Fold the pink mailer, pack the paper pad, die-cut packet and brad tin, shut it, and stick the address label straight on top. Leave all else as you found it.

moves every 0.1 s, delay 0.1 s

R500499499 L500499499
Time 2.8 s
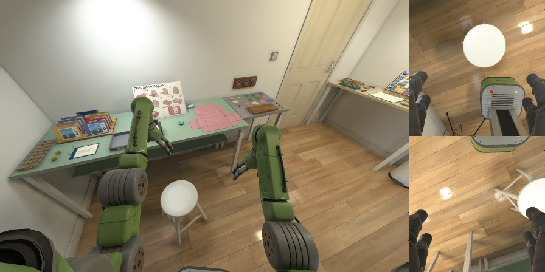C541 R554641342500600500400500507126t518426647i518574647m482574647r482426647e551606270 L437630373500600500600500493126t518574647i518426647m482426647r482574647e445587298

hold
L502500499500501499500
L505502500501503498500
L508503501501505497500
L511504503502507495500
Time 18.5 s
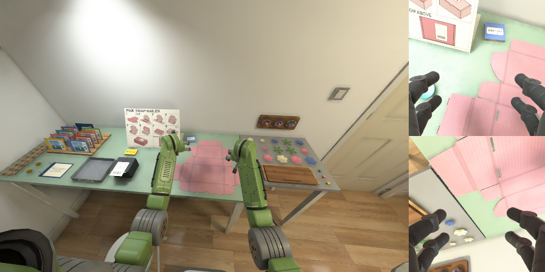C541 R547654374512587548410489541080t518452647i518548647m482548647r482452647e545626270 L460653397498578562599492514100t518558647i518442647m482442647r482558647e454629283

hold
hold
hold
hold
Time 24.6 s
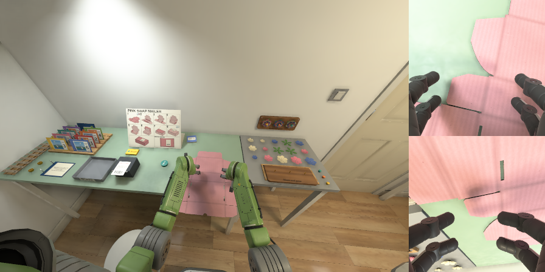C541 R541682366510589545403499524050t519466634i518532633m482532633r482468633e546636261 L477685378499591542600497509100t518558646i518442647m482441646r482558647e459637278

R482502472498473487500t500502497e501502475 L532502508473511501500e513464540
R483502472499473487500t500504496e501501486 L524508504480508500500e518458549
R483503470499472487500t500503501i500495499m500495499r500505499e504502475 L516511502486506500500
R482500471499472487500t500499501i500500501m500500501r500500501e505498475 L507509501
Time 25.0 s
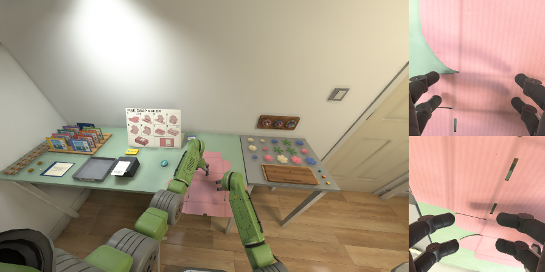C541 R534683353509588546403518484047t519467632i518531630m482531630r482469630e546637250 L490688380500600506600501494100t518558646i518442647m482442646r482558647e468620302

R482503469498473487500t500501499i500498499m500498499r500502499e505499477 L501514497
R482502471499473487500t500501497i500502500m500502500r500498500e506499479 L499509499500500500500
R482503472499473487500r500498500e507498480 L498509499500500500500
R483503473499473486500e508496482 L499509499e499503500
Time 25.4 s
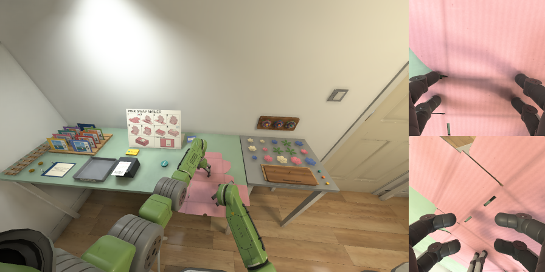C541 R526684342507587548423535447044t519469631i518529630m482529630r482471630e549637240 L492692382500600500600500491100t518558646i518442647m482441646r482558646e470615309

R483503474499474486500 Lm500501501
R483503473498474486500
R482503473499474487500 Lm500502501
R484506476499476488500
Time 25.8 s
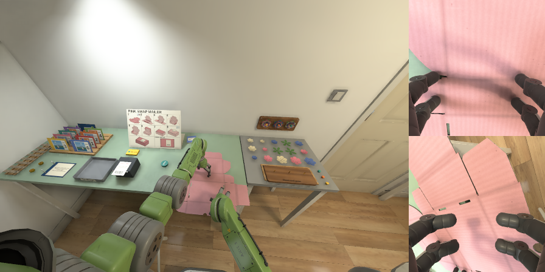C540 R519686330506587549459547422045t519469631i518531630m482531630r482469630e553636233 L492692382500600500600500491100t518558646i518442647m482441646r482558646e470615310

R487512481499480490500 Lm500503502r500501501
R492520489499487494500
R496525498499494497500
R499521509500498499500 Lm500503501
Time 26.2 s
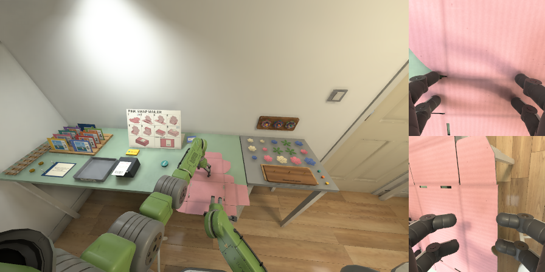C540 R513691322505586550490550414045t519469631i518531630m482531630r482469630e557635230 L492692382500600500600500491100t518558646i518442647m482441646r482558646e470615310

R501514515 Lr500501501
R501506516 Lm500504501
R501501513
R501500507
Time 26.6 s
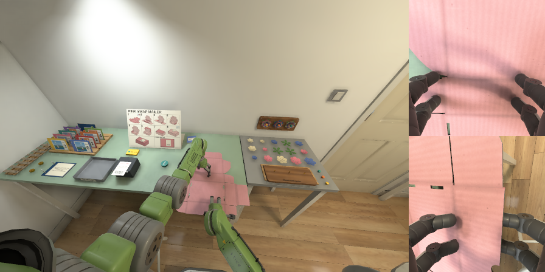C540 R513697327505586550492550414045t519469631i518531630m482531630r482469630e554637233 L492692382500600500600500491100t518558646i518442647m482441646r482558647e470614310

Lm500504501
R500500501
hold
Lr500501500
hold
R499500501 Lm500505501
R499501502
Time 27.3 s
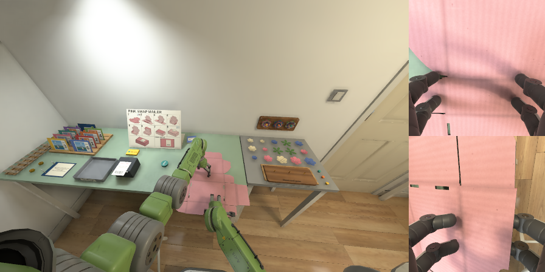C540 R514697329505586550492550414045t519469631i518531630m482531630r482469630e553638234 L492692382500600500600500491100t518558646i518442647m482441646r482558647e470614310

hold
Lr500501501
Lm500505502
hold
R501496501
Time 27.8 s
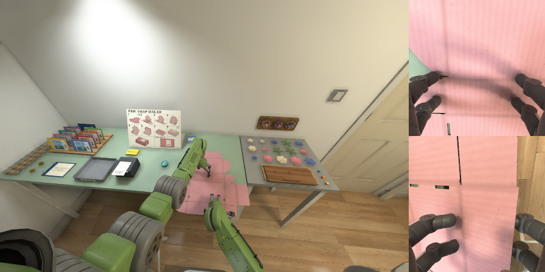C540 R513697329505586550492550414045t519469631i518531630m482531630r482469630e553638234 L492692382500600500600500491100t518558646i518442647m482441646r482558647e470614310

R502488501499500500500
R503478503498500500500
R505467506497500500500
R507459510496500500500 Lm500506501
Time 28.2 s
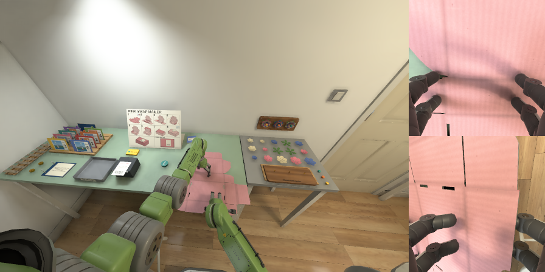C540 R514691330504587549492549413046t519469631i518531630m482531630r482469630e553637234 L492692382500600500600500491100t518558646i518442647m482441647r482558647e470614310

R507454515495500500500
R506454521495500500500 Lr500501500
R505456527495500500500i500499500m500499500
R505460531495500500500
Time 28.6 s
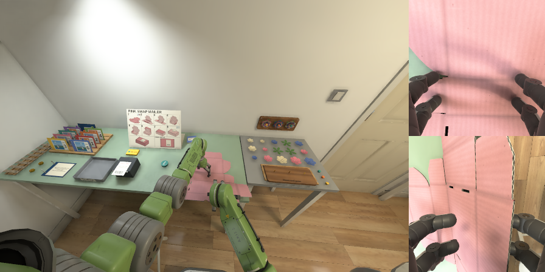C540 R517672336504590543492543410046t519469631i518532631m482532631r482469630e549632241 L492692382500600500600500491100t518558646i518442647m482442647r482559647e470614310

R504464536495500500500
R504468540495500500500
R504473543496500500500
R503479544496500501500i500498500
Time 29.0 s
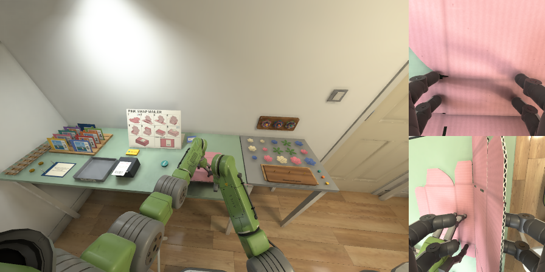C540 R519657352503593536492536407047t519469631i518532631m482532631r482469630e542625258 L492692382500600500600500491100t518558646i518442647m482442646r482559646e470614310

R503484544496500501500m500498500e492475545 Le499506497
R503488537497500500500
R503492527498500500500 Lr500500501
R501497510i500498499
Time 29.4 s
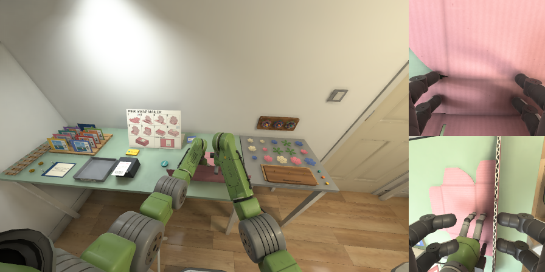C541 R520651368503595530492531405046t519469631i518531631m482531631r482469630e538615277 L492692382500600500600500492100t518558646i518442647m482442646r482559646e470615310

R499500491502500500500
R498505473503500500500m500499499
R497510461504500500500
R496517455504500500500 Lr500499501
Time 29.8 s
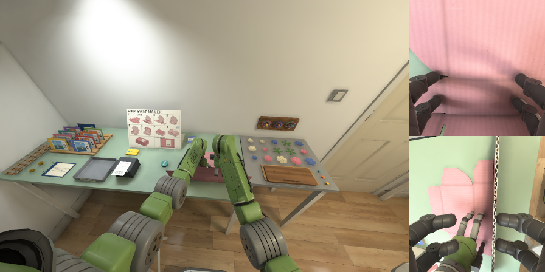C541 R520652363503594533492533406045t519469631i518530630m482530630r482469630e539616275 L492692382500600500600500491100t518558646i518442647m482442646r482558647e470615310

R496523454504500499500i500501500m500501500
R497527457504500499500 L498505497r500499500
R497531461504500500500 L497497497
R497534466504500500500 L495486494
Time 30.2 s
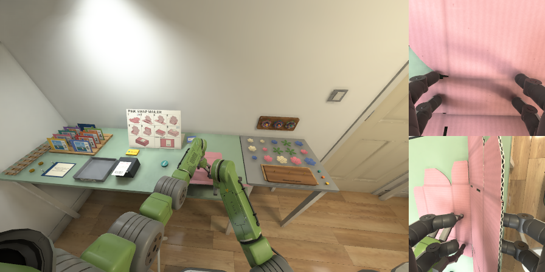C541 R518661344503592539492539408045t519469631i518531630m482531630r482469630e543625254 L492692381500600500600500491100t518558646i518442647m482443647r482559647e470615309

R497535470504500499500 L490472490m500502501
R496536474503500500500 L485469482503500501500m500497499
R494536479503500500500 L481476473506500503500m500496499
R493536484504500500500 L480487468506500504500m500496499
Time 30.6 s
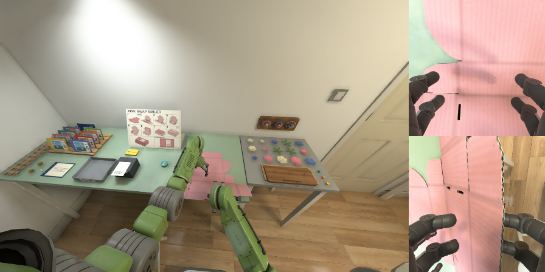C541 R517677332504590544492544411046t519469631i518531630m482531630r482469630e549632238 L487682376499600503600501491100t518558647i518442647m482445647r482558647e467620301

R493537489504500500500 L480498468
R494535494503500500500 L484507474
R495532497503500500500 L489514482
R496524498 L493519489500500500500
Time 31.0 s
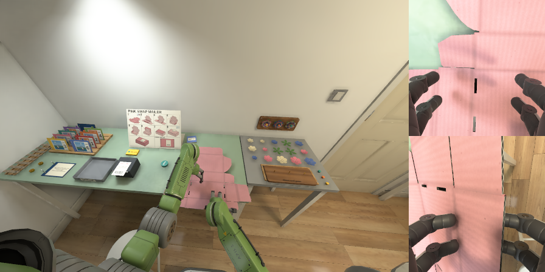C541 R514692329504587549492549413046t519469631i518531630m482531630r482469630e552636234 L480682364497600508600504491100t518558647i518442647m482442647r482558647e462628287

R498515499501500500500 L496523492
R499507499 L497523494
L499520496
L499516498
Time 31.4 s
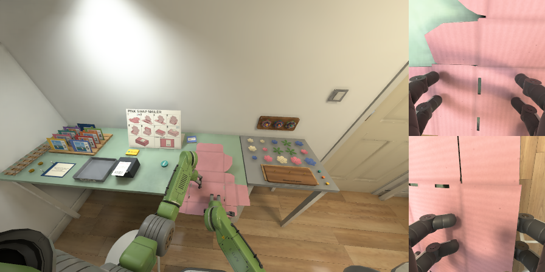C541 R513698329505587550492550414046t519469631i518531630m482531630r482469630e553638233 L478691361497600508600504491100t518558647i518442647m482442647r482558646e460632282

L499516498
L499517498r500501501
hold
R500501502500500500500 Lr500501502
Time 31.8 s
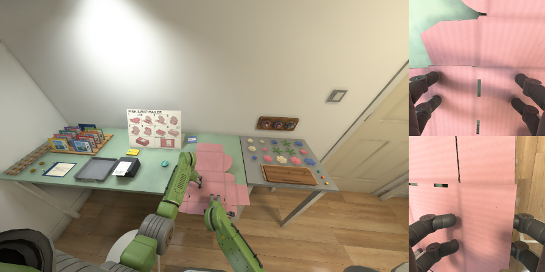C540 R513698330504586550492550414046t519469631i518531630m482531630r482469630e553638235 L478692363500600508600501491100t518558646i518442647m482442646r482557645e460633284

Lr500501503
hold
hold
Lr500502503
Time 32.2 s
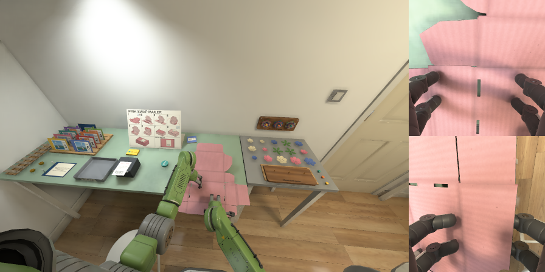C540 R513698329504586550492551414046t519469631i518531630m482531630r482469630e553638235 L478692363500600507600500490100t518558646i518442647m482442646r482557646e460633285

R501500503 Lm500501501
hold
hold
Lr500503502
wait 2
R501497502498500500500
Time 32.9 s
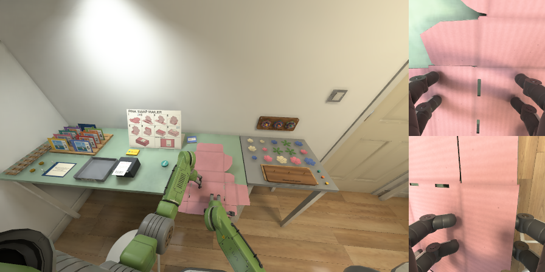C540 R513698330504586550492551414046t519469631i518531630m482531630r482469630e553638235 L478692363501600507600500490100t518558646i518442647m482442647r482557647e460633285

R501492502495500500500
R501486504491500501500 Lr500504501
R501481507488500501500
R501479513486500501500i500499500
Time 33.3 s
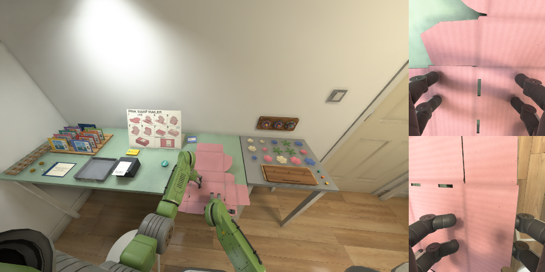C540 R514695330504590544492545411047t519469631i518532631m482532631r482469630e551637237 L478692363501600507600500490100t518558646i518442647m482442647r482557647e460633285

R501481518484500501500m500498499
R501484523484500502500i500497499m500496499
R502488527484500502500i500496498
R502493529486500501500i500495498m500495498
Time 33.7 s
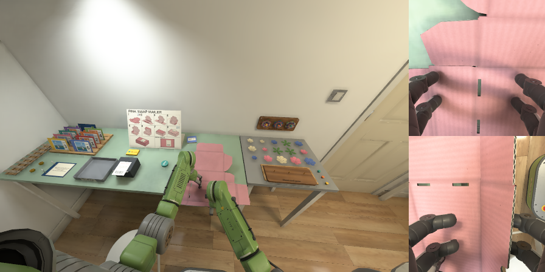C540 R514688335502597524491524403049t519469631i518534632m482534632r482469630e545633251 L478692363501600507600500491100t518558646i518442647m482442647r482557647e460633285

R502499531489500501500i500494498m500494498 Lr500504500
R502504529492500501500i500494498m500493498
R503508526495500500500i500494498
R502509520i500494498m500493498 Lr500504501
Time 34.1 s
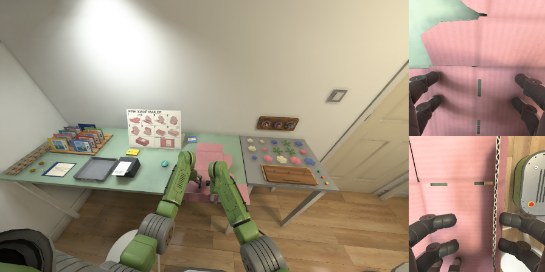C540 R515687346500600508491508401048t519469631i518533631m482533631r482469630e540628269 L478692363500600507600500491100t518558646i518442647m482442647r482558646e460633285

R502508514i500494498
R501502504
R500496496m500493499 Lr500504501
R499488487503500500500i500495500
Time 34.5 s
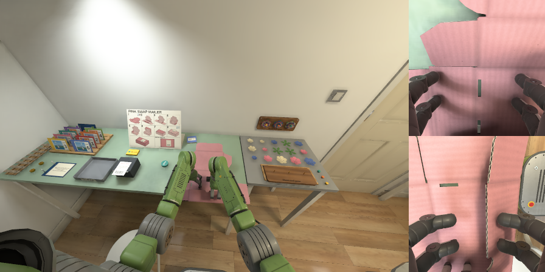C540 R515688350500600506492506401046t519469631i518531630m482532630r482469630e539627274 L478692364500600507600501491100t518558646i518442647m482442647r482558646e460633285

R500481480505501499500i500498500
R505478485504502499500
R512478496501505500500i500501501m500499500
R523486516498511501500i500503501
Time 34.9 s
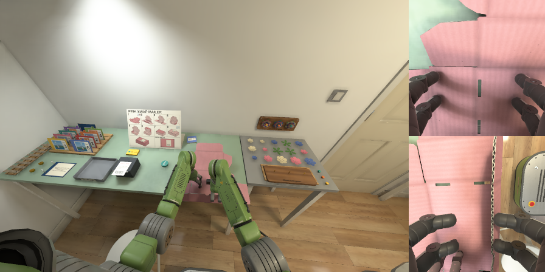C540 R516681344501599511491511401042t519469631i518527629m482527630r482469630e541627265 L478692363500600507600501491100t518558646i518442647m482442647r482558646e460633285

R533496532496517501500i500504501m500503501 Lr500504502
R538503541495521502500m500504501
R540507543496523502500
R540509542496524501500
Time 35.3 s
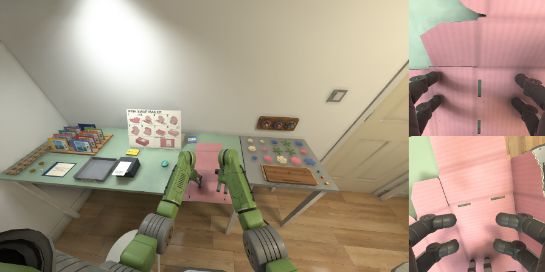C540 R528677354500600506468506405045t519469631i518530630m482529630r482469630e543624276 L478692363500600507600500491100t518558646i518442647m482442647r482558647e460633284

R538508540497523501500 Lm500499500
R530506532498518500500m500501500 Lr500504501
R520505522499512500500
R510503511500506500500
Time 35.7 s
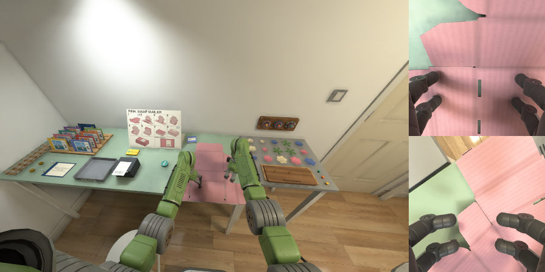C540 R544680370500600501440500420046t519469631i518531630m482530630r482469630e547618293 L478692363501600507600500491100t518558646i518442647m482442647r482558647e460633284

hold
R500501501
R500501501500500499500 Lr500504500
hold
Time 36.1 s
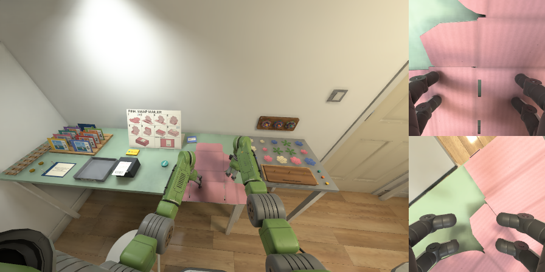C540 R546681373500600500436500423046t519469631i518531630m482531630r482469630e548617296 L478692363501600507600500491100t518558646i518442647m482442646r482558647e460633284

R500501500500500500500
hold
hold
hold
